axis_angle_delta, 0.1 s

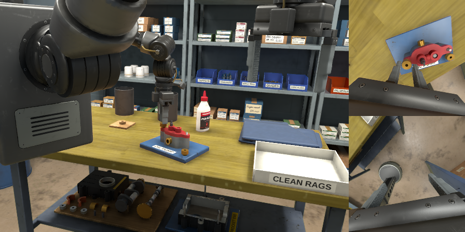R 329 -481 1348, 0 0 -100, 0 -100 0, 110. L 606 114 1082, 0 0 -100, -43 -90 0, 30. Camera -160 -701 1422, 68 67 -28, 71 -71 3

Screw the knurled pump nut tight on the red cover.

right position: 0.0 0.0 0.0
left position: 0.0 0.0 -0.2; rotation: 0.00 0.00 1.00 31.0
